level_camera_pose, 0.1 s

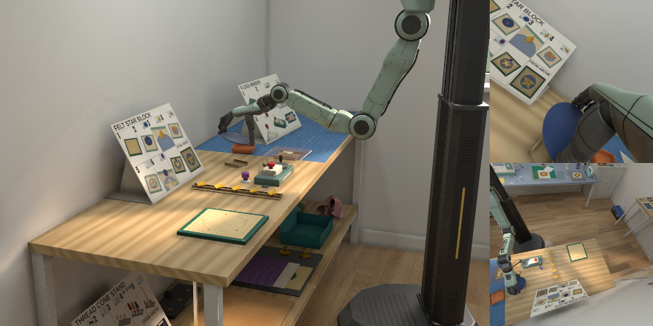R -35 624 2458, -25 96 8, -90 -27 35, 115, tips 19 -16 146, 27 125 149, 5 128 149, -16 122 145. Base. Camera 746, 0 29 96, 100 0 0
R491656864475596508410473535115t500500500i500500500m500500500r500500500 B500500500

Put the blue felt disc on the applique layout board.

R491656864475596508410474535108t500503501i500502499 B500500501
